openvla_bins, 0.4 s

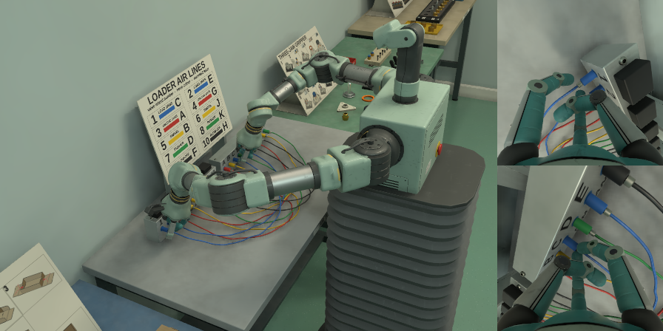R -26 -22 2091, -27 70 66, 83 51 -21, 14, tips 0 28 103, 8 -1 142, -8 -1 142. L -244 199 1767, -27 70 66, -83 -52 21, 29, tips 0 -28 101, 17 -9 146, -17 -9 146. Base. Camera 1160, -5 -84 -54

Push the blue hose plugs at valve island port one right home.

128 128 128 128 128 128 38 128 128 128 149 135 137 107 134 136 128 128 128 128 128 128 52 128 128 130 128 128 128 128 128 128 128 128 128
